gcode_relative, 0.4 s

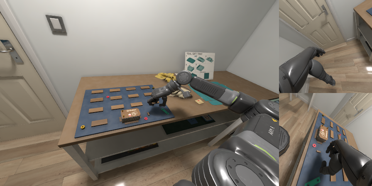R 379 -406 74, 0 0 -100, 60 80 0, 18, tips 17 22 106, 18 67 107, 6 44 73, -10 40 65, -21 39 59. L 403 449 289, 0 0 -100, -100 0 0, 96, tips 15 12 123, 21 -106 124, 4 -106 125, -13 -107 122, -28 -104 102. Base. Head -38 30. Camera 150 -55 470, 59 -53 -61, -60 -79 10

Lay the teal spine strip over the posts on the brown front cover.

T1 G91 G1 X-20.8 Y-58.1 Z-26.5 A0.1 B0.2 C29.6 S15.2
T1 M100 (thumb) -0.1 2.0 0.0
T1 M100 (index) 0.1 0.8 -0.1
T1 M100 (middle) 0.0 0.4 -1.3
T1 M100 (ring) 0.1 -0.2 -1.7
T1 M100 (little) -0.3 0.2 -1.4
T2 G91 G1 X0.3 Y-0.7 Z0.2
